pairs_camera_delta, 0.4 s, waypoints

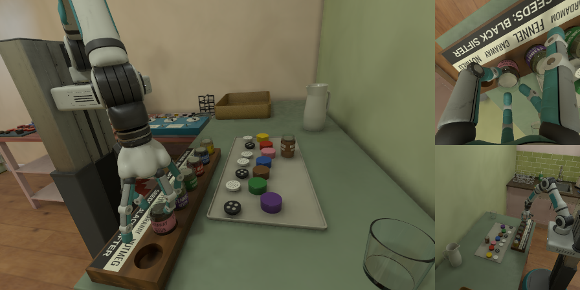R -132 128 441, 15 91 39, 99 -12 -11, 46, tips 0 -31 146, 98 -32 141, 18 25 146, -18 25 146, -89 -29 145. Base. Camera 390, -9 -91 -40

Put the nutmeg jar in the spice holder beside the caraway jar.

position x=+23 y=-50 z=+4 rotation rx=+0.0 ry=-0.2 rz=+0.5 grip=+18 thumb thumb_x=+0 thumb_y=-9 thumb_z=+0 index index_x=+9 index_y=-3 index_z=-7 middle middle_x=+5 middle_y=+7 middle_z=+0 ring ring_x=-6 ring_y=+7 ring_z=+0 little little_x=-21 little_y=-6 little_z=-12
